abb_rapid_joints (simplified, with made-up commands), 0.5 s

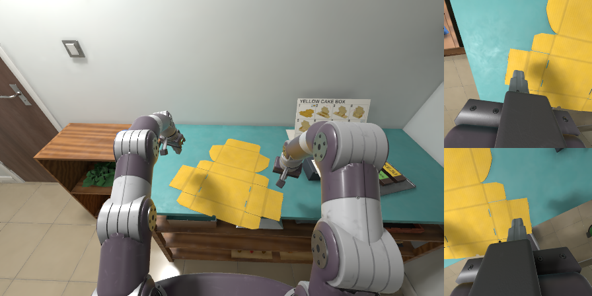R joints 4 25 18 99 -9 23 21, 514 -234 981, 25 -8 -96, -30 -95 0, 0. L joints 6 60 -4 62 7 48 -28, 659 233 979, 25 -7 -97, -30 -95 -1, 0. Torso joints 728. Base. Camera 27 3 1608, 72 2 -69, 3 -100 0
T_ROB_R: MoveAbsJ [3.9,24.9,18.0,98.8,-9.3,23.4,21.5], v10, fine, tool0;
T_ROB_R: g_MoveTo 0.0;
T_ROB_L: MoveAbsJ [6.2,59.7,-3.9,62.0,7.4,48.4,-28.0], v10, fine, tool0;
T_ROB_L: g_MoveTo 0.0;
Set_torso [728.0];
Set_base [0.0,0.0,0.0];

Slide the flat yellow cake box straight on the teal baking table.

T_ROB_R: MoveAbsJ [3.9,24.7,17.7,98.9,-9.1,23.8,21.3], v100, fine, tool0;
T_ROB_R: g_MoveTo 0.4;
T_ROB_L: MoveAbsJ [6.3,59.6,-4.1,61.8,7.4,48.8,-27.9], v100, fine, tool0;
T_ROB_L: g_MoveTo 0.1;
Set_torso [681.5];
Set_base [0.0,0.1,0.0];
